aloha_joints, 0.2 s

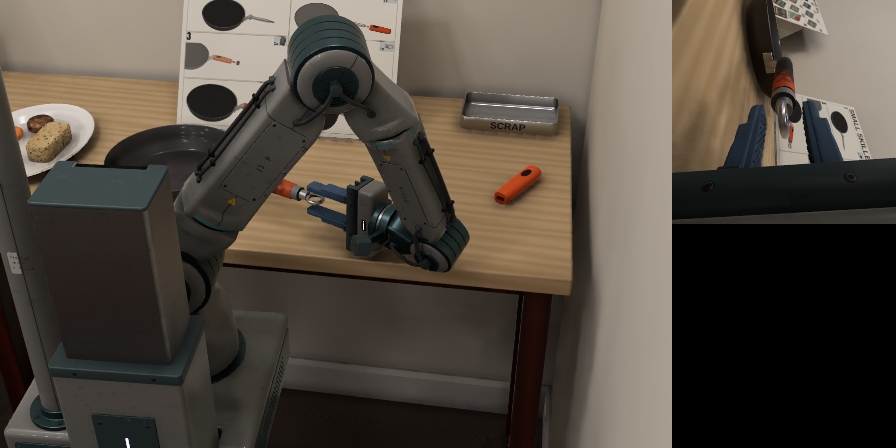R joints 89 31 17 130 43 98 -66, 263 -167 922, 47 88 -1, 7 -2 100, 30. Torso joints 380. Base. Camera -997 -391 1723, 82 13 -55, 13 -99 -3
[1.559, 0.538, 0.289, 2.274, 0.748, 1.717, -1.158, 0.27, 0.380, 0.000, 0.000, 0.000]

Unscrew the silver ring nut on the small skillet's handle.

[1.474, 0.521, 0.190, 2.275, 0.759, 1.745, -0.704, 0.49, 0.380, 0.000, 0.000, 0.000]
